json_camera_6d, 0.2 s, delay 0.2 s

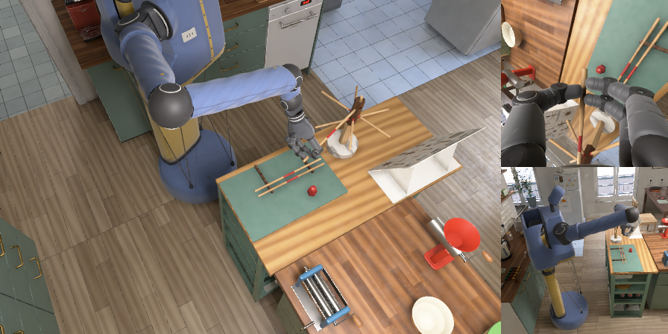R 227 -44 1462, 33 72 61, -66 -29 69, 2, tips 0 -14 159, 15 10 161, -15 10 161. Base. Camera 2419, 3 -50 -86
{"arm": {"position": [0.227, -0.044, 1.462], "rotation": [-0.675, 0.631, -0.382, -0.662, -0.289, 0.692], "gripper": 0.002, "thumb": [0.000, -0.014, 0.159], "index": [0.015, 0.010, 0.161], "middle": [-0.015, 0.010, 0.161]}, "base": [0.000, 0.000, 0.000]}

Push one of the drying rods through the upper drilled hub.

{"arm": {"position": [0.243, -0.057, 1.470], "rotation": [-0.669, 0.637, -0.383, -0.667, -0.285, 0.689], "gripper": 0.000, "thumb": [0.000, -0.004, 0.152], "index": [0.015, 0.003, 0.157], "middle": [-0.015, 0.003, 0.157]}, "base": [0.000, 0.000, 0.000]}
